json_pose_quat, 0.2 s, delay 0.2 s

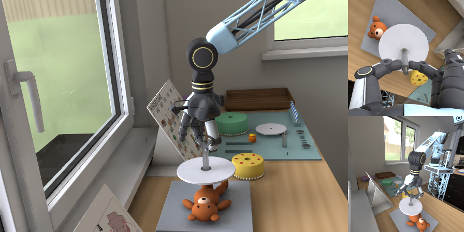R 700 552 964, 5 -3 -100, 78 -62 5, 12, tips 0 -21 157, 30 102 173, 0 14 159, -30 98 174. Camera 235 1447 1398, 51 -81 -31, -86 -51 -9
{"arm": {"position": [0.700, 0.552, 0.964], "rotation": [0.022, 0.900, 0.436, 0.015], "gripper": 0.012, "thumb": [0.000, -0.021, 0.157], "index": [0.030, 0.102, 0.173], "middle": [0.000, 0.014, 0.159], "ring": [-0.030, 0.098, 0.174]}}

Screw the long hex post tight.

{"arm": {"position": [0.701, 0.552, 0.964], "rotation": [0.022, 0.902, 0.431, 0.016], "gripper": 0.015, "thumb": [0.000, -0.023, 0.158], "index": [0.030, 0.106, 0.171], "middle": [0.000, 0.016, 0.160], "ring": [-0.030, 0.103, 0.172]}}
